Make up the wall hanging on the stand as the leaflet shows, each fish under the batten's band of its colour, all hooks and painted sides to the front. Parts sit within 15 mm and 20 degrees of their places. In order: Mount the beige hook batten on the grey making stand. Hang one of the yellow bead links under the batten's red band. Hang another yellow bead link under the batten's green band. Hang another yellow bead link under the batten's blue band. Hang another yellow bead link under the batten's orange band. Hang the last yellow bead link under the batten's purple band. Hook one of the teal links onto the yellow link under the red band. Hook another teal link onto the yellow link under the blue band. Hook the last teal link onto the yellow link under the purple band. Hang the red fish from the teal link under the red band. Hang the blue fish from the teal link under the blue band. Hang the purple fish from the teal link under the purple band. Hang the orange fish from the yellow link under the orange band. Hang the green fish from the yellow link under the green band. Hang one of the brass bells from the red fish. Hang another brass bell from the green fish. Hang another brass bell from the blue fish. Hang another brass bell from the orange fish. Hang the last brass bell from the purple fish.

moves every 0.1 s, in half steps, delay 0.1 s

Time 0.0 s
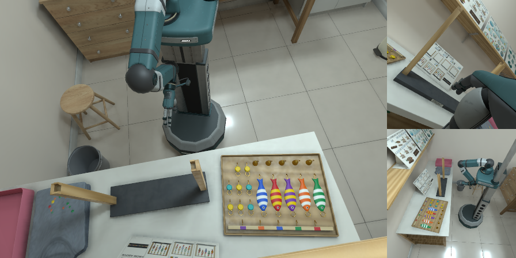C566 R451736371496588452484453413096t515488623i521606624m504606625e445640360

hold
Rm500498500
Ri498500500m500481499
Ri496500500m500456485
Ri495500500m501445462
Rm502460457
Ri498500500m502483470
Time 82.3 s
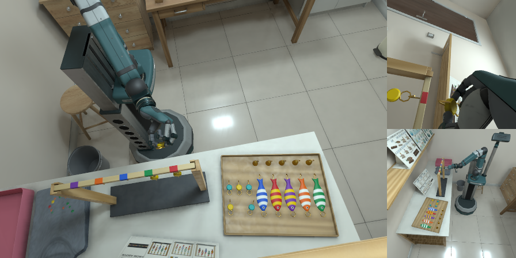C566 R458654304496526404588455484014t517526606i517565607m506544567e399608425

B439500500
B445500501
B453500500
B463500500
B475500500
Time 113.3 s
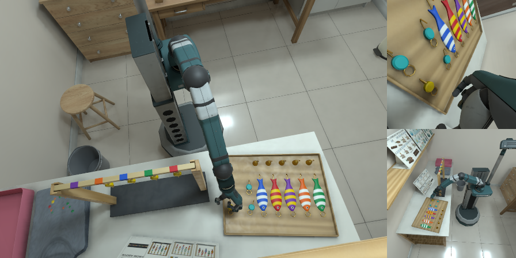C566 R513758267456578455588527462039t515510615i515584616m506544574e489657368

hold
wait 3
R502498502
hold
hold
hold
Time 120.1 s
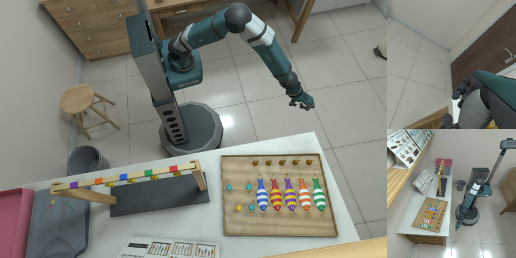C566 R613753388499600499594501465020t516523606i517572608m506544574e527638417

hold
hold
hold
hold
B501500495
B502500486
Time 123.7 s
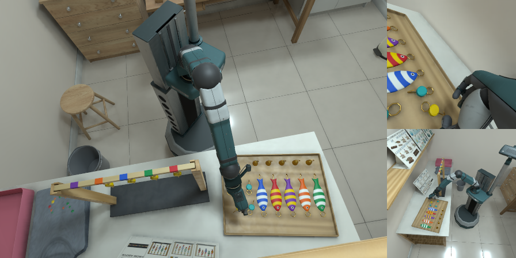C566 R528758272498600500531501405023t516520606i517573608m506544574e498643359

R506530482498498500500
R502516492
hold
hold
R500500500500500500500
R500504500
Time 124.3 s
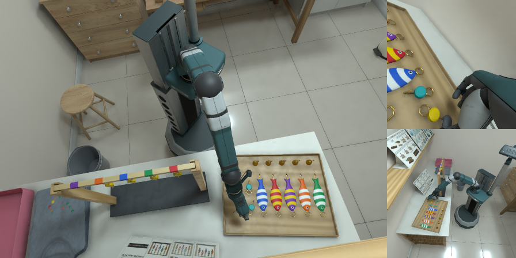C566 R529763268497600499533500406024t516520606i517573608m506544574e499650355

R500522500500496502500
R500540498498492506500
R500552496498492504500
R500556498498496502500
R500548500498498502500
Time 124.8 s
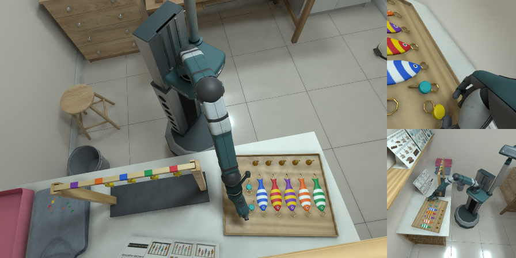C566 R529771267494600498537500407024t516520606i517573608m506544575e500655353

R500536500
R500524502
R500518500500500500500
hold
hold
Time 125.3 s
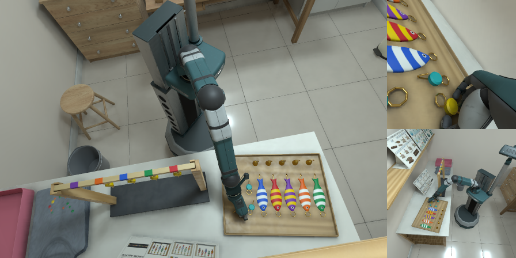C566 R529779267493600497538500407024t516520606i517573608m506544575e501661350

R500504502
hold
Rt501505500i500496501
hold
Ri501495500
Rt500503500i500495500
Ri500495500
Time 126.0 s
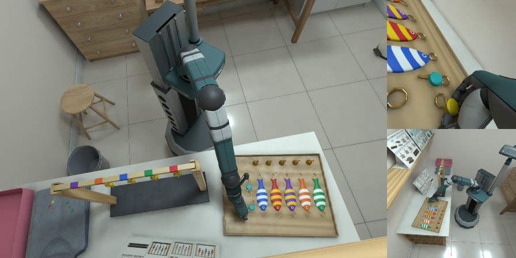C566 R529780267494600497538500407017t517524606i517569607m506544574e501661350

Rt500502500i500496501
Rt500498500i500500501
Rt500500499i500499499m500500499
Rt500503498i500497498m500500497
Rt501504498i501496498
Rt501505499i501495499m500500497
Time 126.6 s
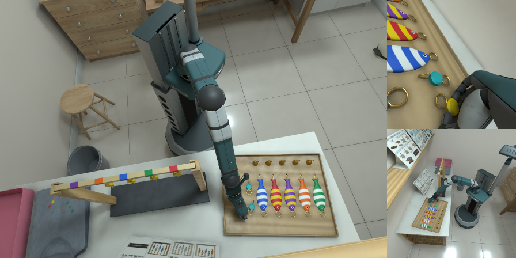C566 R529780267494600497538500407014t517526606i518566606m506544573e501662350

Ri501494499m500500497
Rm500500497
Rt500504499m500500497
Rm500500497
R500500500
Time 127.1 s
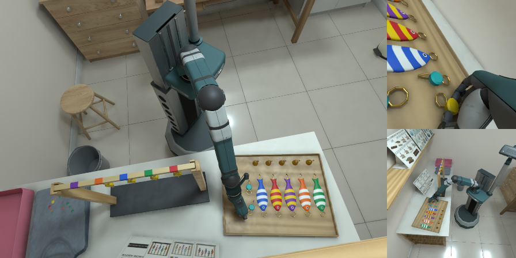C566 R529780267494600497538500407012t518527606i518565607m506544569e501662350

R498492500m500500497
R498478500t500503499i501495499m500500497
R500458500
R500438500500502498500m500501498
R500418500500506496500t499502499
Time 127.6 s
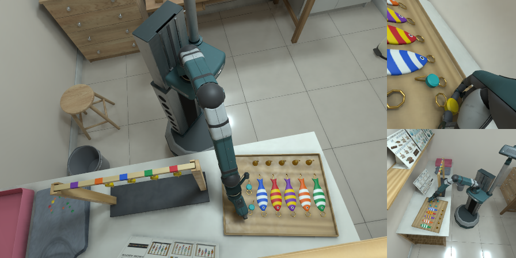C566 R529775267493600497538500407012t518528606i518566608m506544564e501658351

R498402498502510494500
R496392500502512492500i500495498
R496390500502514490500
R494390500502516488500
R490390498502518488500
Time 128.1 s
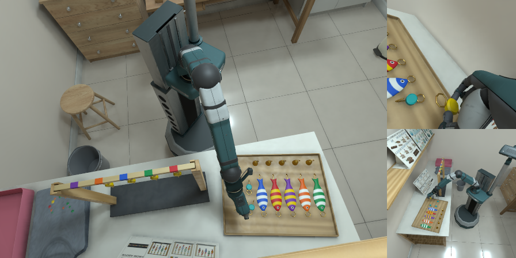C566 R528750267500600498529498404013t517528606i517566608m506545563e497642360

R488390498502518488500
R486392500502520486500
R482392500502520486500
R478392500500520486500
R474392500500522486500
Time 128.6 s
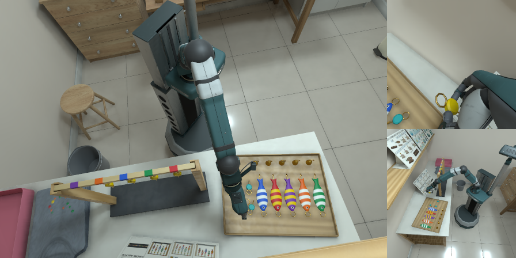C566 R526724267510599498514497401013t517528606i517566608m506545563e492629372

R472394500502522486500
R466396499502524486500
R462398499500524484500
R456398501500524484500
R450400503500526486500
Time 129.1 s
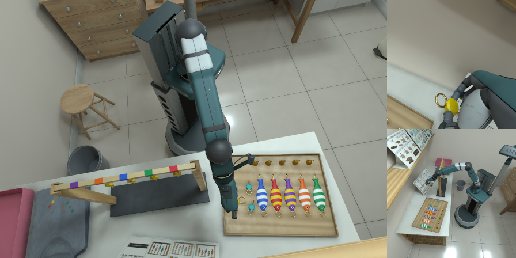C566 R518693267525597494490496401013t517528606i517566608m506545563e487620383

R442406505498526486500
R434410505498528484500
R428416507498528484500
R422422509498530486500
R416430513496530486500
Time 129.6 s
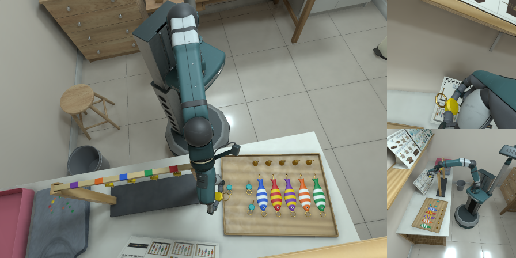C566 R505670268535593486468498405013t517528606i517566608m506545563e482614393

R408436514496532486500
R404444518496532486500
R402450518494532486500
R398462522492532486500
R394470526492534486500
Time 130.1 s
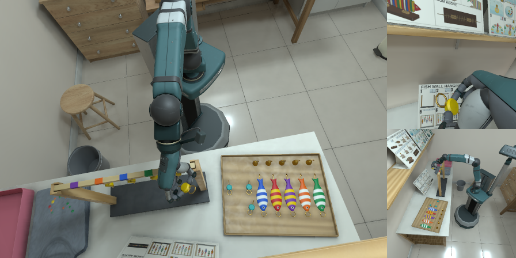C566 R480651273542586470440501420013t517528606i517566608m506545563e477611402

R392480528492534486500
R392488528490534488500
R394498528488534488500
R395506530488534488500
R397518530488532488500
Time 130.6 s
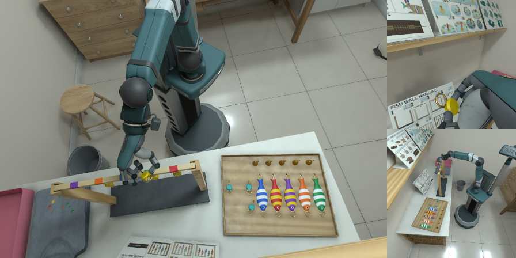C566 R453646280540576449418504442013t517528606i517566608m506545563e475609412

R397526530486532488500
R397534530484534488500
R397540530484532488500
R400548528484532488500
R402554526482532488500
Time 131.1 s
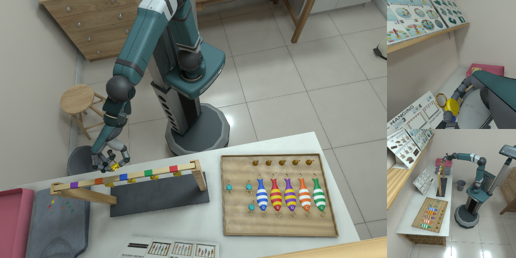C566 R427652288530564429406508468013t517528606i517566608m506545563e474608417

R404558526482530488500
R406562524482528490500
R408566522480528492500
R412566517480526492500
R424560509482522492500
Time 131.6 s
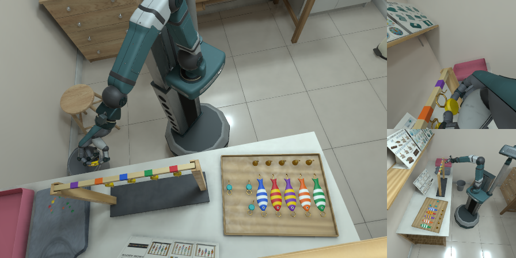C566 R405665293516550415402515490013t517528606i517566608m506545563e469609412

R436554499484516494500
R456540487490510496500
R476524480494504498500
R490510486
hold
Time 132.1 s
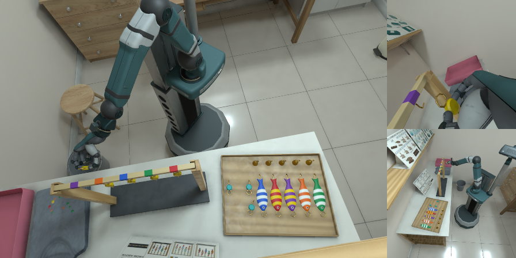C566 R389678292506536407402520502013t517528606i517566608m506545563e461612403

R498500500
hold
R500500498
R502500482496500500500
R503500466492498500500
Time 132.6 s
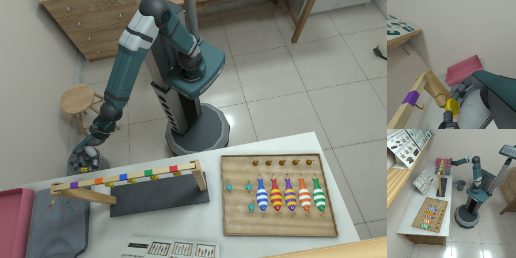C566 R388678291506536407402520502013t517528606i517566608m506545563e460613402

R505502460494496502500
R505502464
R504500474498498500500
R504502482500498500500
R504506486500498500500
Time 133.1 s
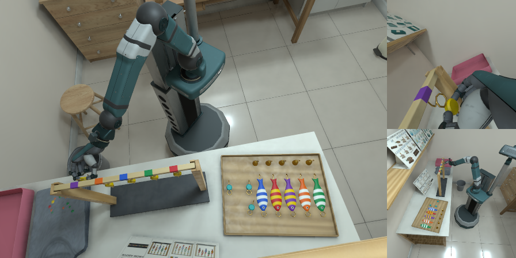C566 R389678282508532406402520498013t517528606i517566608m506545563e457615396

R502508488
R502510488
R502512490
R502514492500500500500
R502514496
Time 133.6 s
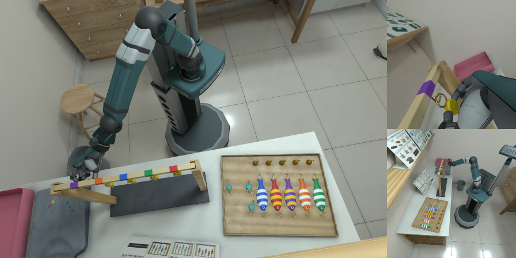C566 R390681279509532406402520497013t517528606i517566608m506545563e456617394

R500508498500500500500
hold
R500500500
hold
hold
hold
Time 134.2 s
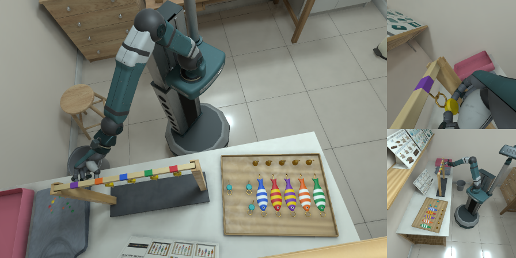C566 R390683278510532406402520497013t517528606i517566608m506545563e456617392

hold
R498500502
hold
R500500500
hold
hold
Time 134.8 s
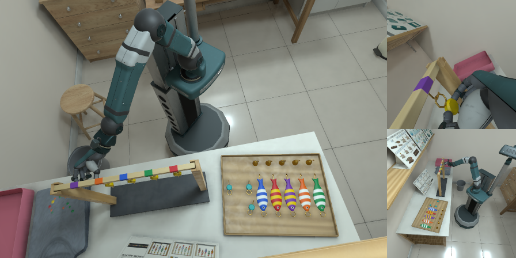C566 R390683278509532406402520497013t517527607i517565608m506545563e456617393

Rt500501500i501497499
Rt499500500i500499500
Rt500498500i500502500
Rt499496500i499504500
Rt499492501i499509499m500499503
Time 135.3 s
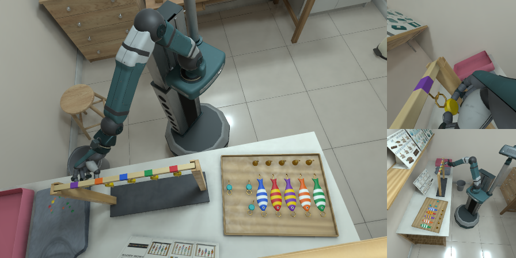C566 R390683278509532406402520497015t517526607i517567608m506545563e456617392

Rt499492500m500500506
Rt500496499i499504500m500500506
Ri500501500m500500506
R500498506m500499505
R500494516500502500500t500501500m500499504
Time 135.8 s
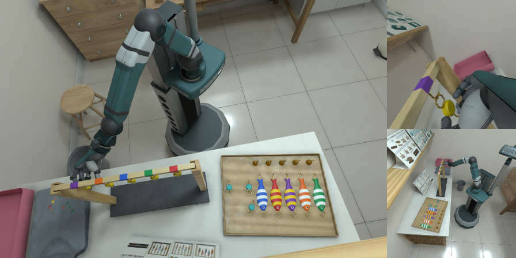C566 R390683278509532406402520497026t516518606i516575608m506544570e456618392

R499486532
R501480550502504502500
R519466552504500506500m500500501
R551450543508490514500
R580442527512482520500
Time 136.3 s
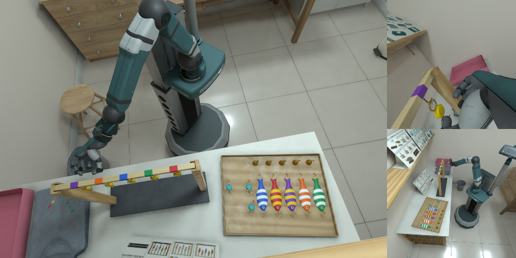C566 R392677289508534406401517498025t516519606i516575607m506543574e460613400

R594442514516476524500
R600446504516472524500
R602450498514472524500
R602454496514470524500
R602458496512470526500
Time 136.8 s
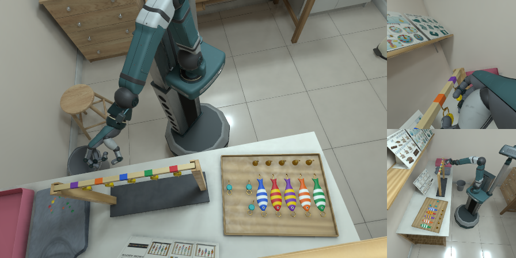C566 R417663292519549415403497477025t516519606i516575607m506543574e472608416

R604462498512470526500
R604466498510470524500
R602472498510470524500
R602476500510468524500
R604480502508468524500
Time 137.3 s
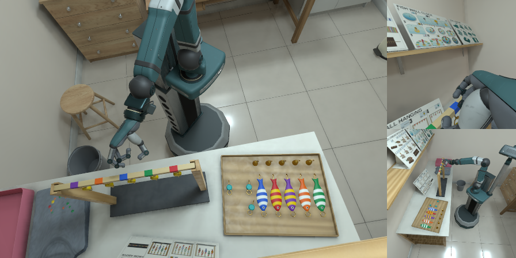C566 R440655292526561425413481454025t516519606i516575607m506543574e478607426

R604482504506468524500
R604490504506468524500
R604494504506468524500
R606502506506466524500
R608508508504466522500
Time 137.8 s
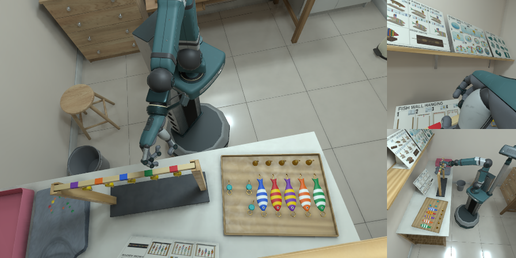C566 R468652293531573439439466429025t516519606i516575607m506543574e479608432

R610516510504466522500
R610524510502466522500
R610532510502466520500
R612538510502466520500
R612546512502466520500
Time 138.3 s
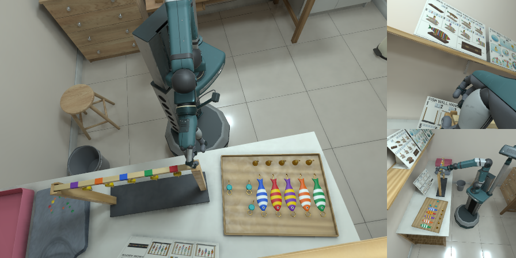C566 R495658295531581450470459414025t516519606i516575607m506543574e478608432

R610552512500466520500
R610554512500466520500
R610556510500466520500
R608560512498466520500
R606562512496468520500
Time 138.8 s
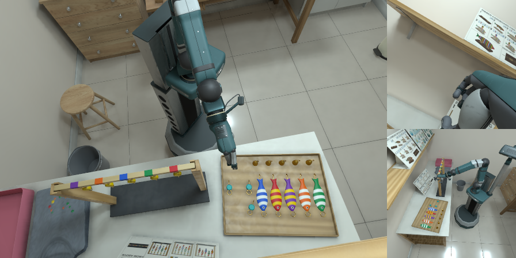C566 R521672298528587459505457410025t516519606i516575607m506543574e478607424

R604564514496468520500
R604564514498468520500
R604564516496468520500
R604566518494468518500
R602566520494470518500
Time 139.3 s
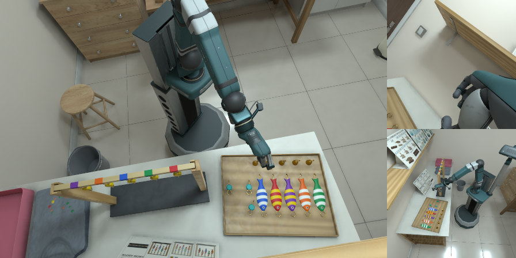C566 R547689300521591464538458418025t516519606i516575607m506543574e485609411

R602566520494470520500
R602566522494468520500
R602566524492468520500
R600566526492468520500
R600566528490468518500
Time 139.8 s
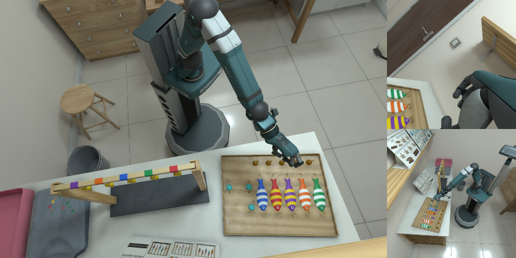C566 R571706305514592463566464435025t516519606i516575607m506543574e498615398

R600566530490468518500
R597566534490468518500
R597566536488468518500
R597564538488468518500
R595564540488468518500
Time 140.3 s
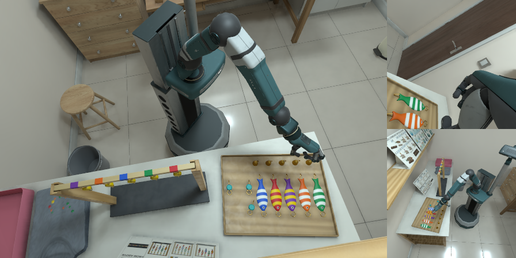C566 R594721310509590458586471457025t516519606i516575607m506543574e514625390

R595562542486468518500
R593562544486468516500
R593562546486468516500
R591562548486468516500
R589560552486468516500
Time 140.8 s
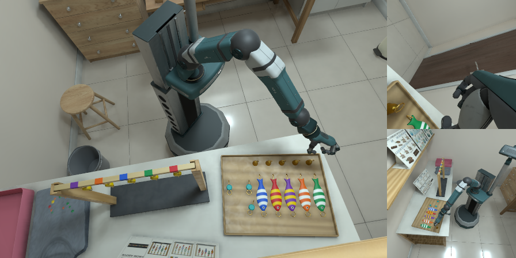C566 R620739320507586449598485489025t516519606i516575607m506543574e531638387

R583556551486470514500
R573550547486472512500
R561542541488476510500
R551536537490480508500
R538524527494486506500
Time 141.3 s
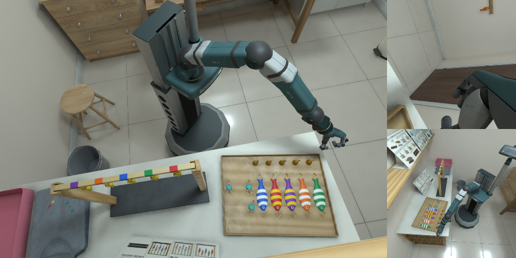C566 R640752331510580441599498515025t516519606i516575607m506543574e544654388

R518510514
hold
R500500502
hold
B500500502
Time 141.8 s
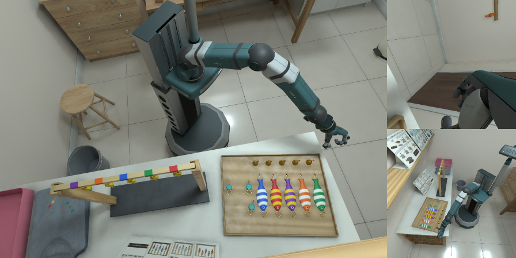C566 R643754333511579440598501519025t516519606i516575607m506543574e547658389

B500500509
B500500520
R502498502 B500500531
B500500541
R500500502 B500500550
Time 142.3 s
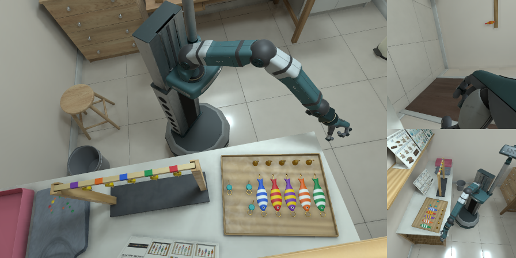C566 R650754345515580441597500526025t516519606i516575607m506543574e549658394

B500500558
R500500502 B500500565
B500500571
B500500576
B500500580
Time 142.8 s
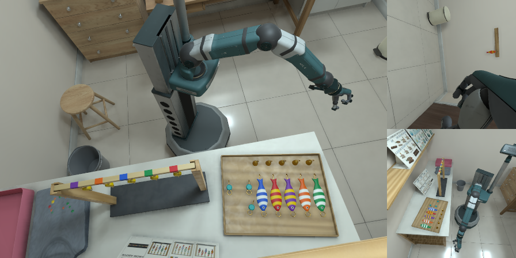C566 R666754391528580447588500547025t516519606i516575607m506543574e556658413

R500500502 B500500581
B500500582
B500500581
B500500579
B500500576
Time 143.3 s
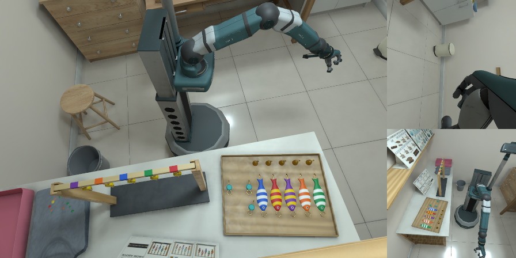C566 R670754452543580457570500571025t516519606i516575607m506543574e559658441

B500500570
B500500564
R500498498 B500500556
B500500547
R500500498 B500500538
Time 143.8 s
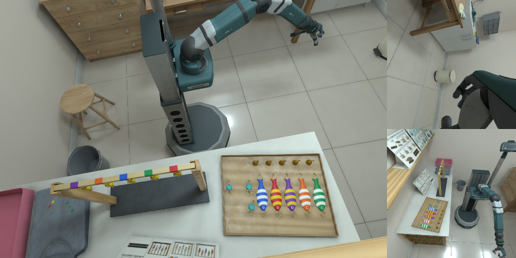C566 R660754500552580469551500586025t516519606i516575607m506543574e554658463

B500500528
B500500518
R502500498
B495500502
R500500498 B486500499
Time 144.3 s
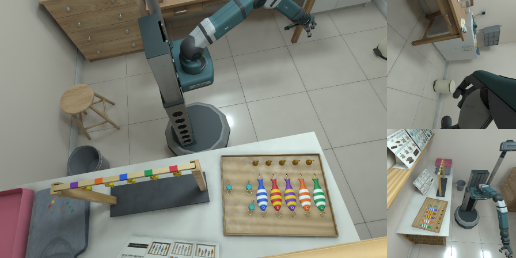C566 R655754514554579473545500589025t516519606i516575607m506543574e551658471

B476500500
B467500500
B459500501
B451500501
B444500501
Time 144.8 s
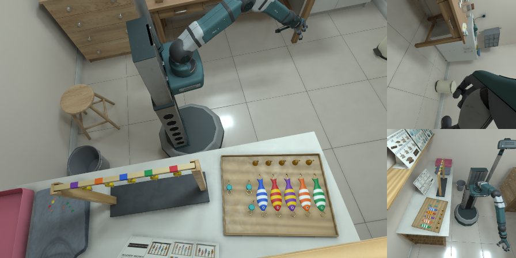C566 R639754510554580473545501589025t516519606i516575607m506543574e538658468

B438500501
B434500501
B431500502
B430500502
B429500502
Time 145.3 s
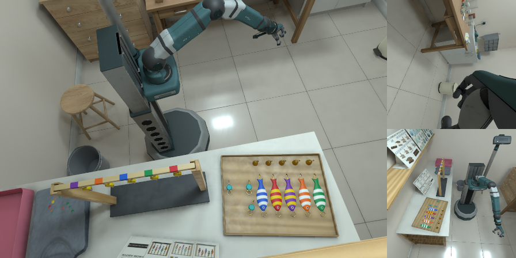C566 R606754501554580473544500590025t516519606i516575607m506543574e506658460

B431500501
B434500501
B438500501
B445500501
B451500501
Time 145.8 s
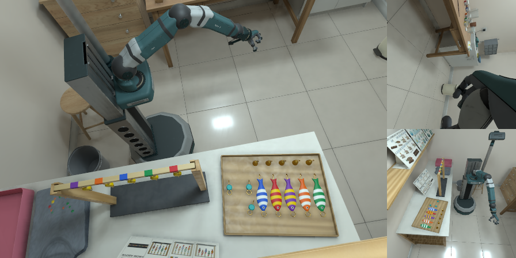C566 R574754494554579473544500590025t516519606i516575607m506543574e471658450

B459500501
B467500501
B477500501
B487500500
B495500498
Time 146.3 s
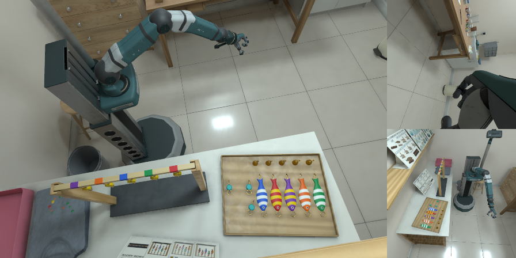C566 R554754489555579473544500590025t516519606i516575607m506543574e452658445

B499500492
B501500483
B501500472
R502500498 B500500462
R502500498 B500500453
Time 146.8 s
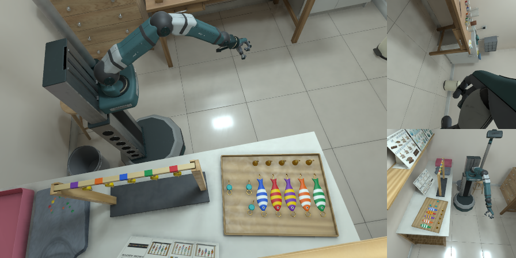C566 R558754477553579470549500587025t516519606i516575607m506543574e452658441

B500500445
R500500498 B500500437
R500500498 B500500431
B500500426
R500500498 B500500422
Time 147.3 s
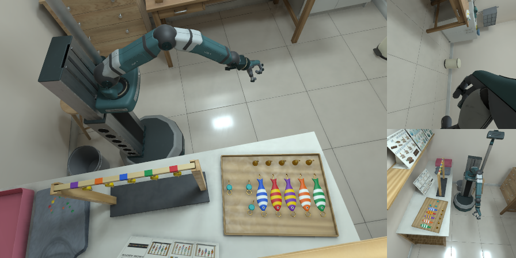C566 R569754432545579459567500574025t516519606i516575607m506543574e457658422

B500500419
B500500417
B500500417
B500500419
B500500422
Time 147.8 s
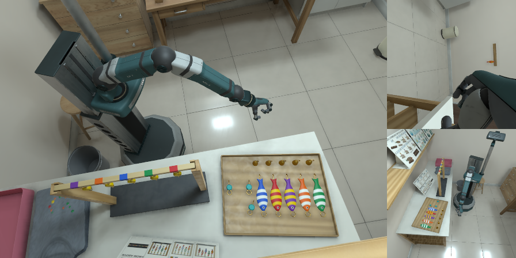C566 R567754371530579447586501551025t516519606i516575607m506543574e457658394

B500500426
B500500431
B500500437
B500500444
R500500500 B500500453
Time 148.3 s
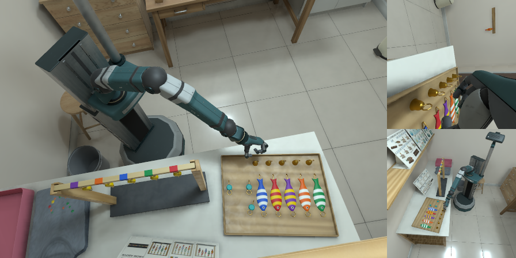C566 R552754325517579442596501529025t516519606i516575607m506543574e451658371

B500500462
R500498502 B500500472
R500498502 B500500482
R502500502 B500500492
hold
